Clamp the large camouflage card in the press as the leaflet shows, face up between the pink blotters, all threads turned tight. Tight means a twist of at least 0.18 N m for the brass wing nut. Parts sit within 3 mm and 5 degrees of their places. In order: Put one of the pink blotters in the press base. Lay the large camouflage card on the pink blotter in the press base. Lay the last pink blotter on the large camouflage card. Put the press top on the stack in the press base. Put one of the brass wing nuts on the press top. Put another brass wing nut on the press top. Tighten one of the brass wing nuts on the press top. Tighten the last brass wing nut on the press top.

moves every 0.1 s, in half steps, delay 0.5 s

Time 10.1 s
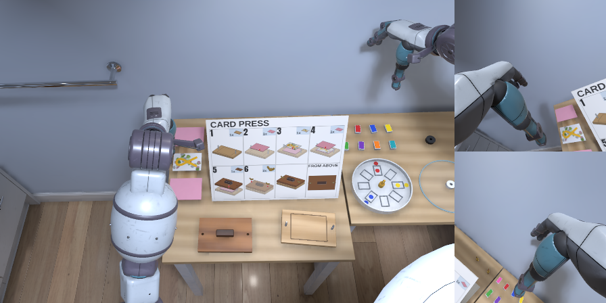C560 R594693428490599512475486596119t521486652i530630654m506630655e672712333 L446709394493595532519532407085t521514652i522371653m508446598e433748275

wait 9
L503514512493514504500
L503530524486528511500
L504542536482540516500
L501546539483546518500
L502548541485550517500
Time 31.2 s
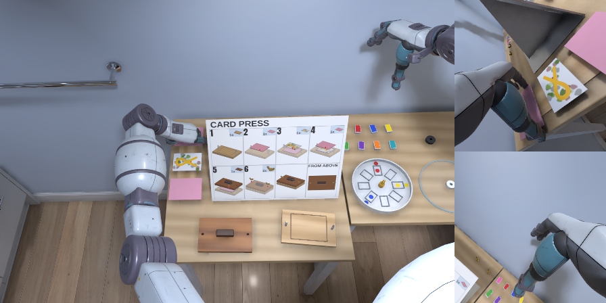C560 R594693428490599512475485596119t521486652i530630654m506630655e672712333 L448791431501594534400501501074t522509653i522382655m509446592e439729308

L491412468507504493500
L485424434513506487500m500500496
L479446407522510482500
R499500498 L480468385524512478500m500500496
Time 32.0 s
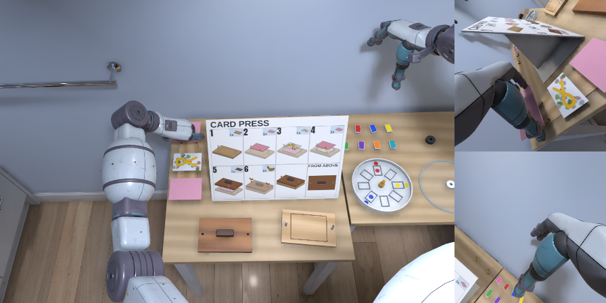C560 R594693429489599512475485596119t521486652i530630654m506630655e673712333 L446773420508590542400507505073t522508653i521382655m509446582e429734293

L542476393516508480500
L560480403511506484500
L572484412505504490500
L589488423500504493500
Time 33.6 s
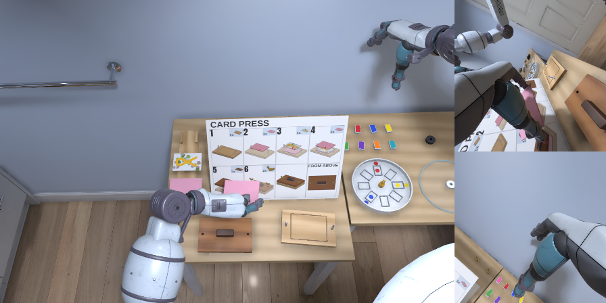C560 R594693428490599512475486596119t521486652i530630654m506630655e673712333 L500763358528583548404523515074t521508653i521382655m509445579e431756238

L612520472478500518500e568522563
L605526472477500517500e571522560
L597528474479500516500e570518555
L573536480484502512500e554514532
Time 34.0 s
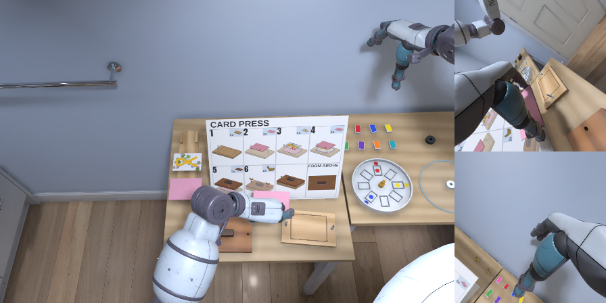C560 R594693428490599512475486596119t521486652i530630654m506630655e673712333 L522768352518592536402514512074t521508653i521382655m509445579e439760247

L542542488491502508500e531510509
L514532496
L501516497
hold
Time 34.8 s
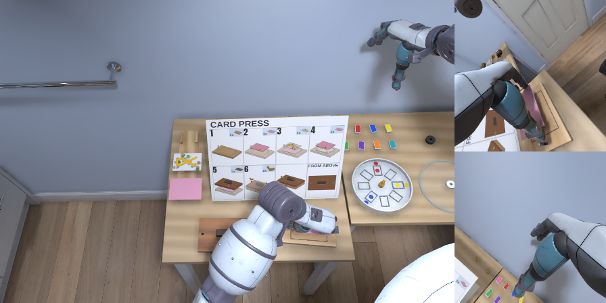C560 R594693428490599512475486596119t521486652i530630654m506630655e673712333 L548779344502598517401500511074t521508653i521382655m509445579e458766260

L496548500
L498534501
L500518500
L502506499
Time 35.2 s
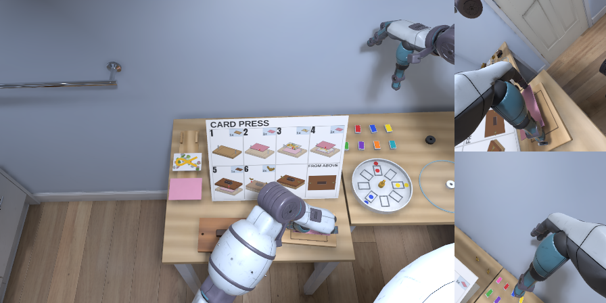C560 R594693428490599512475485596119t521486652i530630654m506630655e673712333 L548780344503598517401501510074t521508653i521382655m509445579e457766260

hold
hold
hold
Lt500495501i500505501
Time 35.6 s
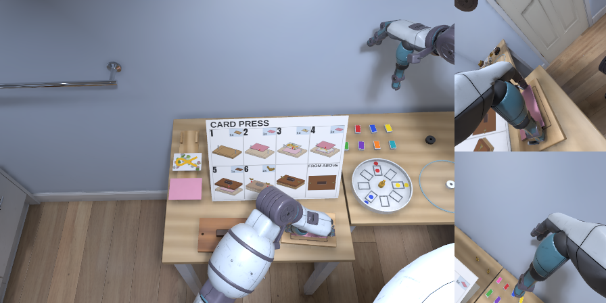C560 R594693428490599512475485596119t521486652i530630654m506630655e673712333 L548788344502599516400501510074t521508653i521382655m509445579e457766257

Lt500501500i500501500
Li500499500
hold
Lt500499500i500499500
Lt500501500i500499500
Lt500504499i500496500m500500501
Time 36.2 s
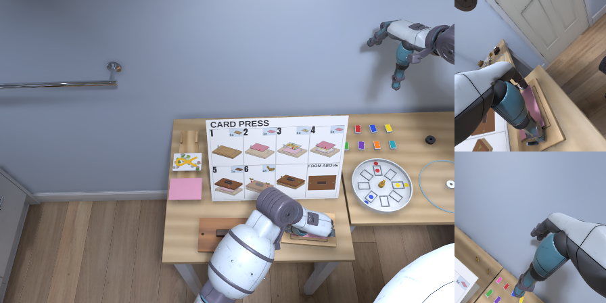C560 R594693428490599512475485596119t521486652i530630654m506630655e673712333 L548788344502599516400501510075t521509653i521382655m509445579e457766257

Li501490498m500501507
Li501492498m500502509
Lt501501500m500501509
Li500499500m500499507
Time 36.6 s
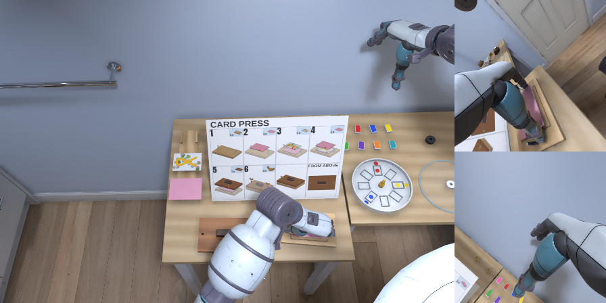C560 R594693428490599512475485596119t521486652i530630654m506630655e673712333 L548788344502599516400501510077t521510653i521380654m509445579e457766257

hold
hold
Lm500500501
Lm500500501
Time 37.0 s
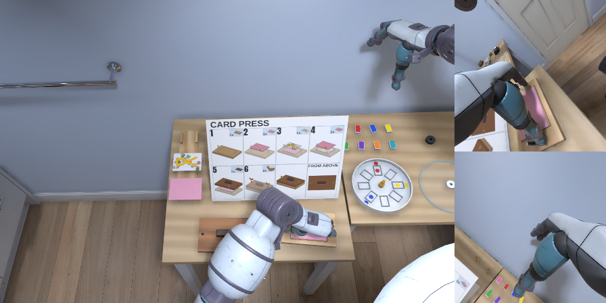C560 R594693428490599512475485596119t521486652i530630654m506630655e673712333 L548788344502599516400501510084t521513652i522370653m509447588e457766257

hold
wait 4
L500466500
L497434502e503496524
L476416515502500496500
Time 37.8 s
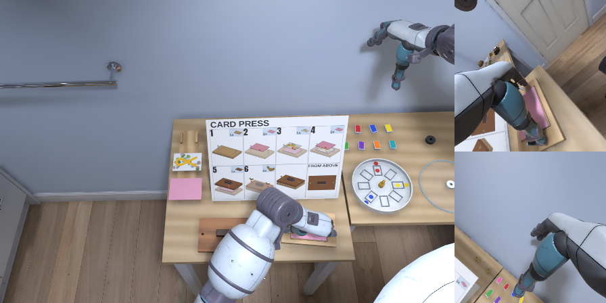C560 R594693428490599512475485596119t521486652i530630654m506630655e673712333 L548788344502599516400501510085t522513652i522370653m509446593e457766257

L452428525503500493500
L424450541504500491500
L407474547501500487500
L395490547500500486500e448480488
L393492544499500487500e451480490
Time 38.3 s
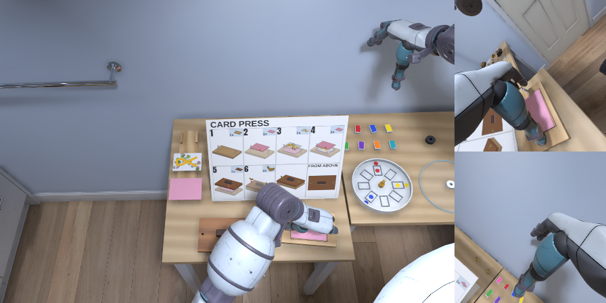C560 R594693428490599512475485596119t521486652i530630654m506630655e673712333 L547777345503599517401502510085t522513652i522370653m509446593e457765261

L392492539498502489500e455478495
L391492538496502490500
L390492536494502490500
L389494534490502492500
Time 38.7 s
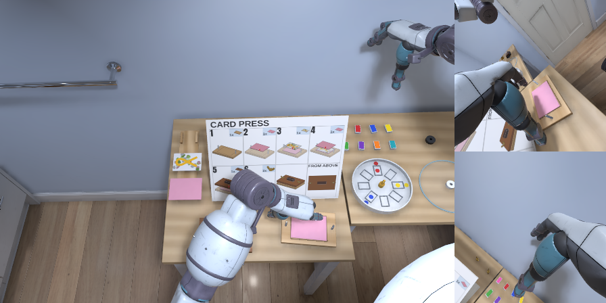C560 R594693428489599512475485596119t521486652i530630654m506630655e673712333 L529770353511598519401510510085t522513652i522370653m509446593e446761261

L389494534489504493500
L391494533489504493500
L391496533487504494500e471470530
L392496535486502497500
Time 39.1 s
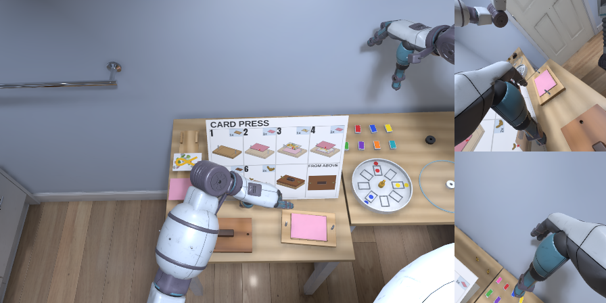C560 R594693428489599512475485596119t521486652i530630654m506630655e673712333 L508768361520597516402518511085t522513652i522370653m509446593e437756261

L394498538485502498500
L395500543486502500500
L398502548487504501500e458438557
L402502555486502504500e458428564
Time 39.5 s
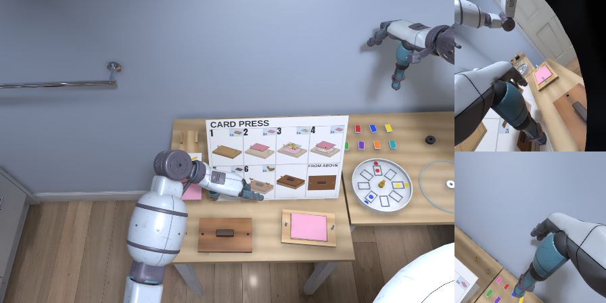C560 R594693428490599512475485596119t521486652i530630654m506630655e673712333 L486767367526596508404525512085t522513652i522370653m509446593e430750265

L407504566486500509500e461418574
L419508574489498512500e484428583
L437512587495496518500e504438589
L457512598498494520500
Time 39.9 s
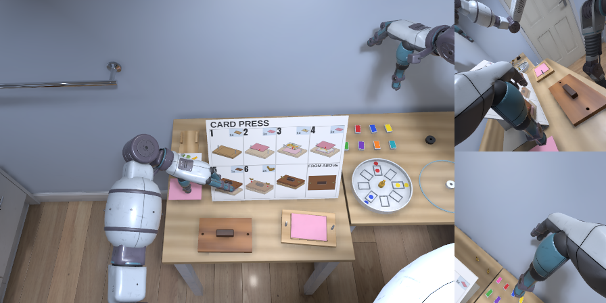C560 R594693428490599512475485596119t521486652i530630654m506630655e673712333 L465766374528596498405528511085t522513652i522370653m509446593e424741275

L483514605503492524500
L503518607508490528500
L521528600513490528500
L525532586513490525500
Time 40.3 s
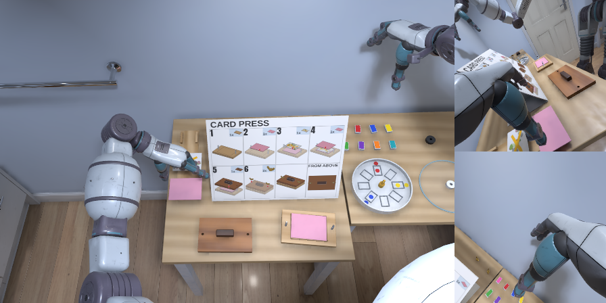C560 R594693428490599512475486596119t521486652i530630654m506630655e673712333 L448768388523597490403524508085t522513652i522370653m509446593e420727292

L520544554
L510548524505498508500
L504536507
hold
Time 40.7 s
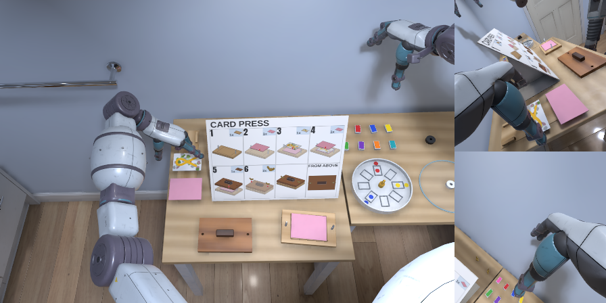C560 R594693428490599512475486596119t521486652i530630654m506630655e673712333 L445771409508599494400508503085t522513652i522370653m509446593e428718309

hold
hold
L502502499
hold
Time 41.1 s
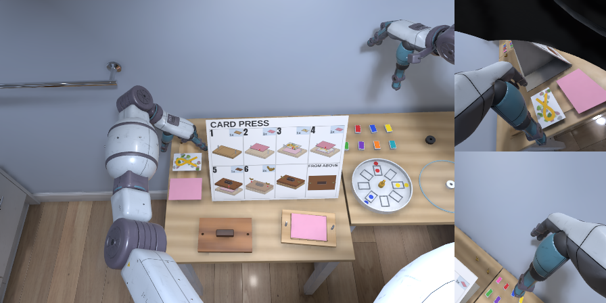C560 R594694428490599512475486596119t521486652i530630654m506630655e673712333 L448780416501600497400501500085t522513652i522370653m509446593e434718314

L500504500t500498501i500502501
L500526500i500503501
L501550502
L501558502
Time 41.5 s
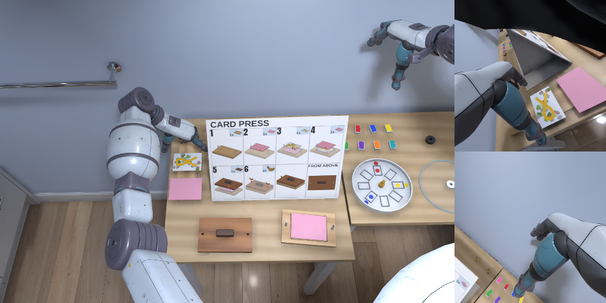C560 R594693428490599512475485596119t521486652i530630654m506630655e673712333 L448780417501600498400501500085t522513652i522370653m509446593e434718314

L501546502
L500524500
L499510498
L499500498
hold
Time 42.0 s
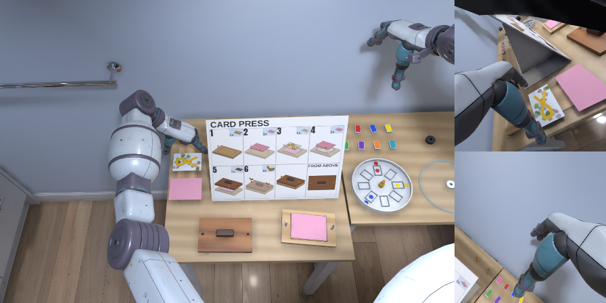C560 R594693428490599512475486596119t521486652i530630654m506630655e673712333 L448786417501600498400501500081t522512653i522375654m509446593e437719315

hold
Lt500495501i500504501
Lt500494501i500505501
Li500504500
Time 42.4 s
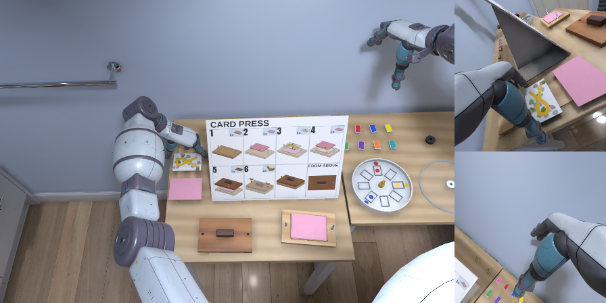C560 R594693428490599512475485596119t521486652i530630654m506630655e673712333 L448791417501600498400501500081t522511653i522375654m509446593e438720315

Li499500499
Li499497498
Lt500502500i500493498
Lt499499500i500496499m500500498
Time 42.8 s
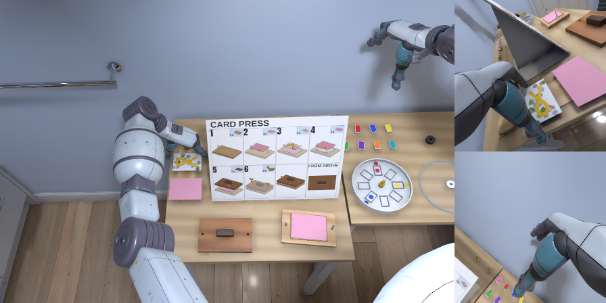C560 R594693428490599512475486596119t521486652i530630654m506630655e673712333 L448791417501600498400501500077t522509653i522379655m509446593e438720315

Lt500495501i500501500m500501496
L500488500t500492502i500503501
L500466500m500500496
L497440492501500497500m500500496
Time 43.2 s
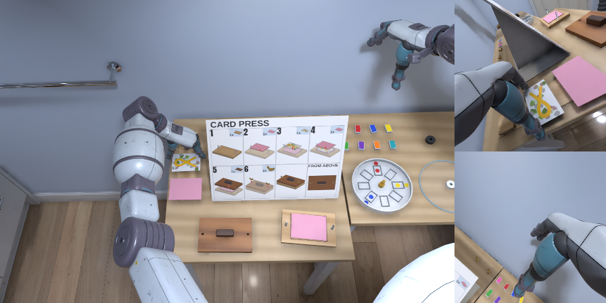C560 R594693428490599512475485596119t521486652i530630654m506630655e673712333 L448791417501600498400501500070t522506654i521385657m509446593e438720315

L493418481502502492500i500503500m500500496e458494470
L486420455501504483500t500497500i500504500m500500496e447502453
L479440428501508471500m500500496
L484466406503510463500m500500496
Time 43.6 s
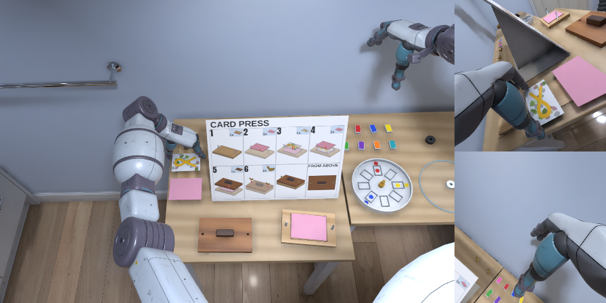C560 R594693428490599512475486596119t521486652i530630654m506630655e673712333 L448789417501600498400501500067t521504655i522386657m509446589e437720315

L495476399504510462500t500496501i500504501m500500497
L518478401506510465500t500495501m500499498
L543478407508508471500m500499498
L567484415509506477500m500498498
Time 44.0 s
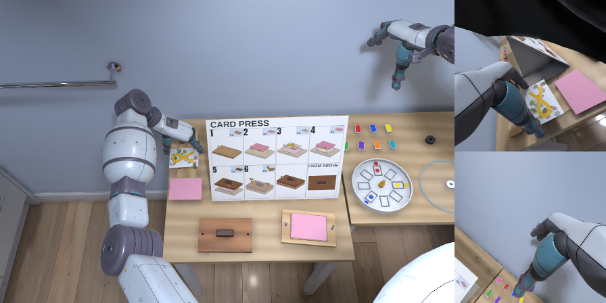C560 R594693428489599512475485596119t521486652i530630654m506630655e673712333 L446774411508600499400508502066t521502655i522385656m509446584e427720306

L584486426508504483500i500505500
L595490438510502489500e503542430
L602494448510502494500e508536441
L606498455508500497500
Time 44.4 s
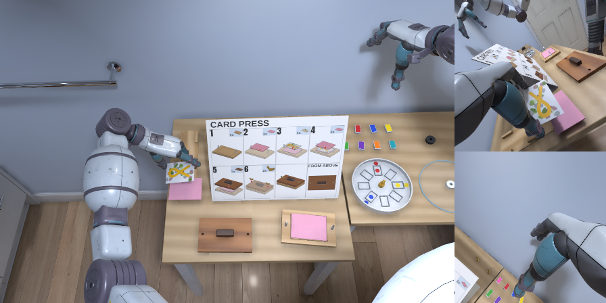C560 R594693428489599512475485596119t521486652i530630654m506630655e673712333 L448768392531595503405530510067t521502655i522385657m509445580e420731287

L610500461507500500500
L612502467508500505500
L611502470509498506500
L612504472507498507500
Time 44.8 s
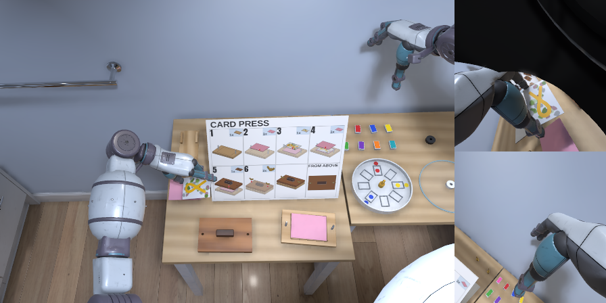C560 R594693428489599512475485596119t521486652i530630654m506630655e673712333 L465765378538592509408537514067t521502655i521386656m509444578e420739271

L611504473506498510500t499496501
L612506475506496513500i501505501
L612508475504496514500
L613508474502496515500t500495500
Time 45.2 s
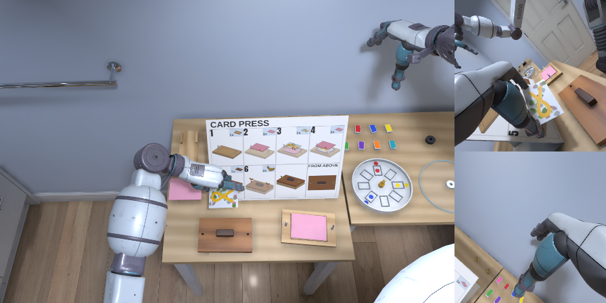C560 R594693428490599512475486596119t521486652i530630654m506630655e673712333 L487765371536592514407533516067t521502655i521386656m509444578e424745265

L612510475502496515500i500504500
L611512473501496516500
L608516470497496518500
L603518468496496519500t500494501i500505501e561524533
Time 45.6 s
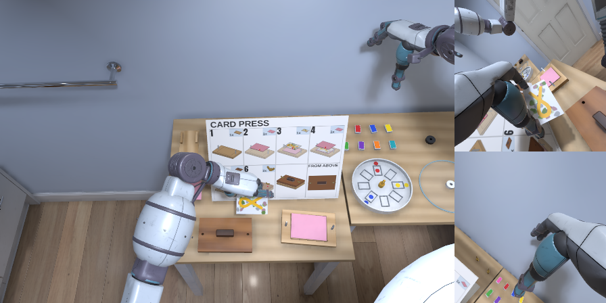C560 R594693428490599512475486596119t521486652i530630654m506630655e673712333 L509767366527594519404524515067t521503655i522386656m509444578e430750265

L595524466493496519500i500506501
L570532472494498513500
L538538485496498509500
L512536493
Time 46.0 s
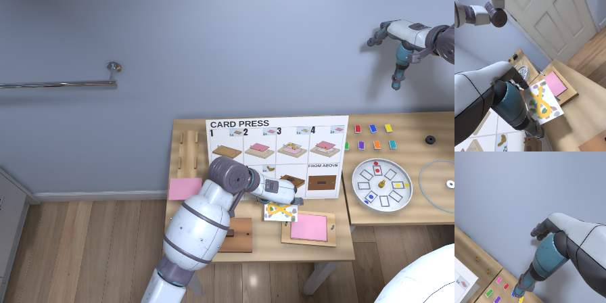C560 R594693428490599512475486596119t521486652i530630654m506630655e673712333 L531770361515597520402513513067t521503654i522386656m509444578e440754271

L501520497500500500500
hold
hold
hold
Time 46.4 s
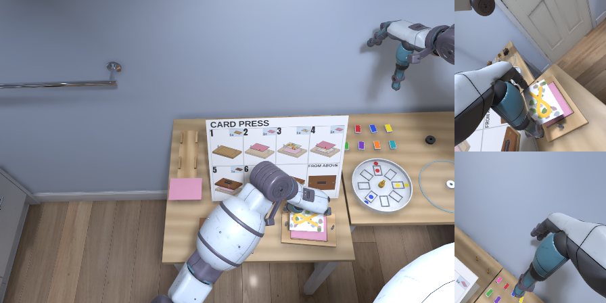C560 R594693428490599512475485596119t521486652i530630654m506630655e673712333 L547775355503599516400501510067t521502654i522386656m509444578e450758275

L504520500502502503500
L507538500503502505500
L506542498
L503530501501500502500
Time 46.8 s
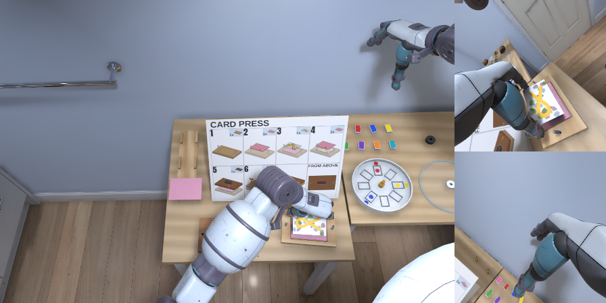C560 R594693428490599512475485596119t521486652i530630654m506630655e673712333 L548779355502599516400500510067t521502654i522386656m509444578e450758274

L500516500
hold
L500500500t501494501
hold
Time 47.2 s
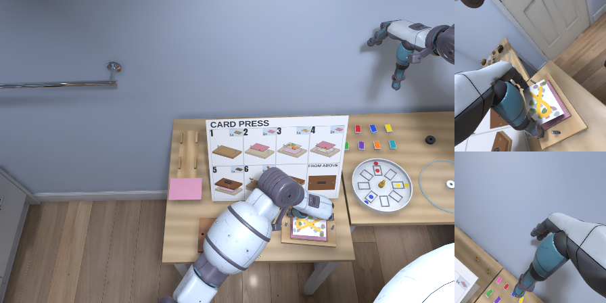C560 R594693428490599512475486596119t521486652i530630654m506630655e673712333 L549784355500599517401498511067t521502654i522386656m509444578e451759273

hold
Lt500497500i500503500
Lt499500500i500499500
hold
Lt500501500
Li500500501
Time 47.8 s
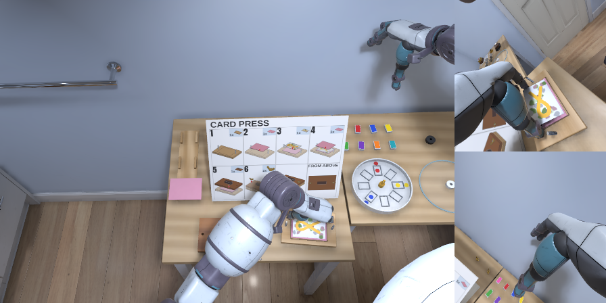C560 R594693428490599512475485596119t521486652i530630654m506630655e673712333 L549787355500599517401498511067t521502654i522386656m509444578e451759273

Lt500502500i500499500
Lt500505499i500495499m500500501
Lt500507499i500491498m500501506
Lt501507499i500487497m500501507
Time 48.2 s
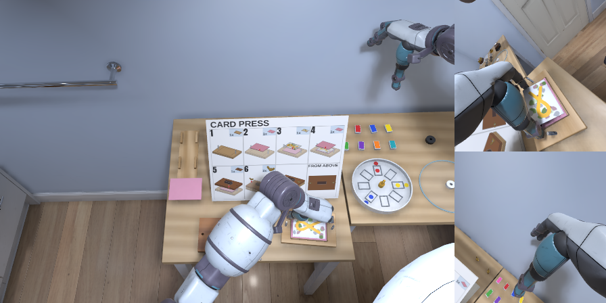C560 R594693428490599512475485596119t521486652i530630654m506630655e673712333 L549787355500599517401498511069t520504654i522384656m509444578e451759273

Li500489497m500500507
Li500494498m500500507
Lt500501500i500497499m500500506
Lm500501505
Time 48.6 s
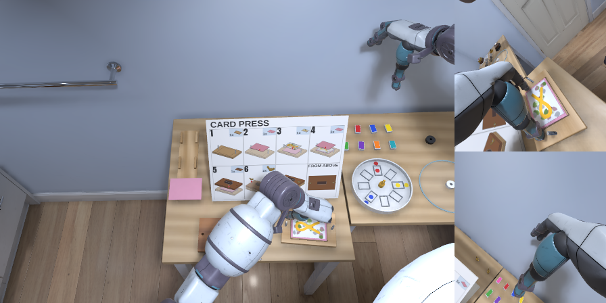C560 R594693428490599512475485596119t521486652i530630654m506630655e673712333 L549787355500599517401498511075t521508653i522382656m509444580e451759273

hold
hold
Lm500500501
hold
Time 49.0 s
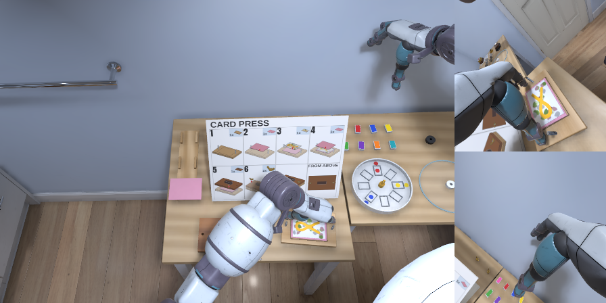C560 R594693428490599512475485596119t521486652i530630654m506630655e673712333 L549787355500599517401498511084t521513652i522373654m509445590e451759273

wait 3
L500464500
L494432502e497490521
L466422510503498501500e480482517
L433444514502498499500e458478501
L404470520504498500500e437474483
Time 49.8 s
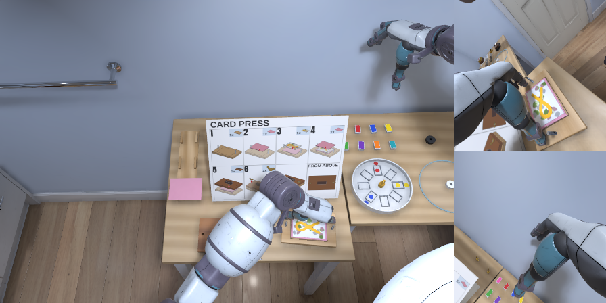C560 R594693428490599512475485596119t521486652i530630654m506630655e673712333 L549787355500599517401498511085t521513652i522371653m509446593e451759273

L389488523504498500500e430474471
L385500523504496500500
L385502523506496498500
L386502525506496498500
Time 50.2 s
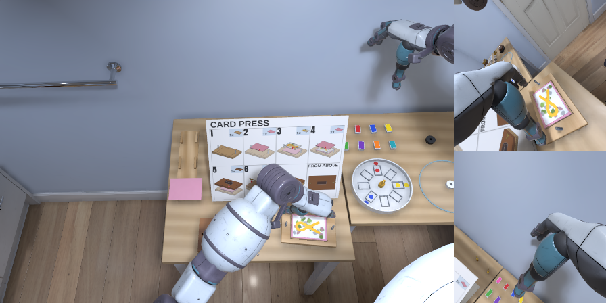C560 R594693428489599512475485596119t521486652i530630654m506630655e673712333 L543774356500598518400498510085t521513652i522371653m509446593e447756275

L386502525506496498500
L385502523504496500500e449472464
L385502523504496500500
L385500523504498500500
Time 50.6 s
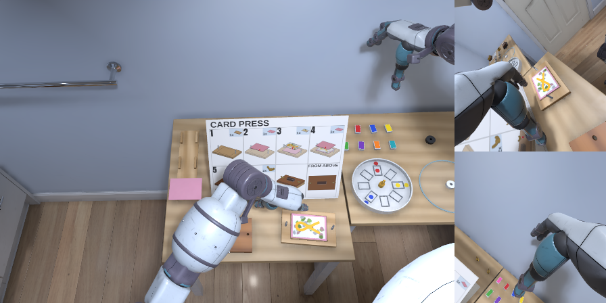C560 R594693428489599512475485596119t521486652i530630654m506630655e673712333 L520772361500598522400499508085t521513652i522371653m509446593e433751268

L386500525507498500500
L386500525507496500500
L386502525506496498500
L385502523504496500500
